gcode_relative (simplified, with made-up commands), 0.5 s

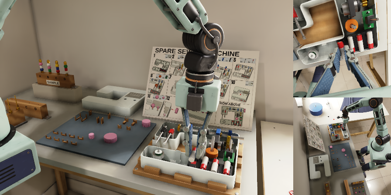R 392 -318 92, -1 1 -100, 26 -97 -1, 13. Base. Camera -104 -544 449, 74 56 -37, 60 -80 -2

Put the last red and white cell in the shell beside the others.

G91 G1 X0.1 Y0.7 Z-19.8 A0.0 B-0.3 C0.0 S0.2
